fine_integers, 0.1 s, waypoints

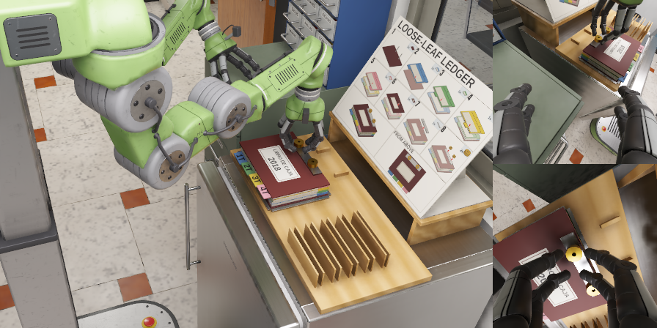R 549 45 85, 0 0 -100, 91 -42 0, 31, tips 18 -24 147, 18 23 147, -18 15 144, -18 -15 144. L 488 300 120, 35 -63 -69, -81 -58 12, 126, tips 18 74 147, 18 -74 147, -18 -74 147, -18 74 147. Base. Camera -52 -977 1015, 31 69 -65, 93 -37 5
54898,4546,8546,-26437,-16877,13,3061,1800,-2409,14673,1842,2253,14711,-1842,1469,14424,-1842,-1487,14398,48817,29971,12041,22794,-11003,8791,12610,1842,7399,14658,1842,-7409,14653,-1842,-7409,14653,-1842,7407,14654,0,0,0

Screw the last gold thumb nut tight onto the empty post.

56072,4455,8471,-19037,-24923,77,3124,1800,-2340,14668,1842,2315,14707,-1842,2256,14681,-1842,-2242,14625,48930,29994,11985,22794,-11001,8784,12610,1842,7401,14657,1842,-7410,14652,-1842,-7410,14652,-1842,7409,14652,25,2,-2
